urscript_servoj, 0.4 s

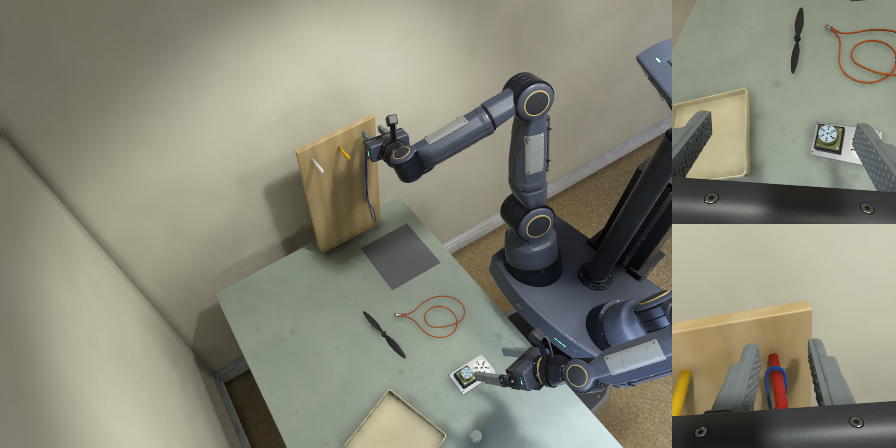R joints 22 -5 -3 107 87 -81 107, 255 -608 488, -26 -91 -31, -96 27 0, 36. L joints -10 21 1 128 71 22 27, 405 11 257, 30 -70 -65, -93 -6 -36, 110. Torso joints 568. Base. Camera 871 204 1425, -29 -53 -79, -79 60 -11
servoj([0.3773, -0.0915, -0.0455, 1.8588, 1.5145, -1.4158, 1.8641]) # right
rq_move(170) # right
servoj([-0.1770, 0.3688, 0.0167, 2.2300, 1.2474, 0.3926, 0.4693]) # left
rq_move(0) # left
set_torso([0.568])
set_base([0.000, 0.000, 0.0000])

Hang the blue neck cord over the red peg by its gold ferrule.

servoj([0.2703, -0.1085, 0.0897, 1.8671, 1.5764, -1.6519, 1.8485]) # right
rq_move(149) # right
set_base([0.000, 0.000, -0.0002])
